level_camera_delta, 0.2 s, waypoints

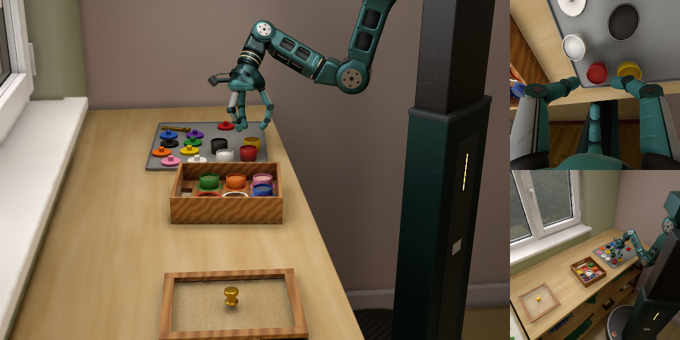R -18 609 1828, 5 98 -20, 67 12 74, 55, tips 0 -36 152, 31 18 152, -31 18 152. Base. Camera 710, 0 37 93, 100 0 0

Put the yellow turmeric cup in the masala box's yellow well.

R508521558493522497499t500500500i500500500m501499500 B498500500
